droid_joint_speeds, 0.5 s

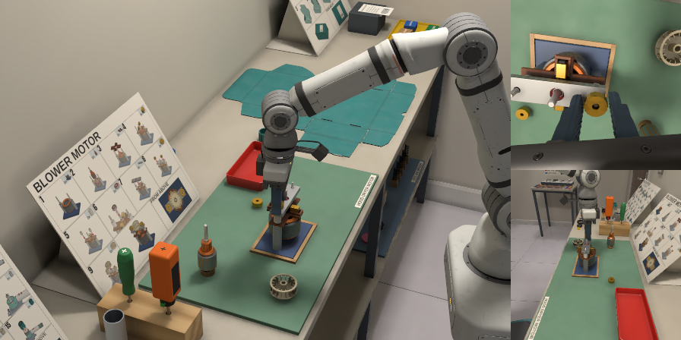R joints -9 18 100 0 62 -169, 560 83 139, 0 0 -100, 4 100 0, 29. Torso joints 344. Camera 421 1345 1067, 12 -82 -55, -99 -14 0

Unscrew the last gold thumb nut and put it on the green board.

[0.00, 0.00, 0.00, 0.00, 0.00, 0.64, 0.71, 0.000]
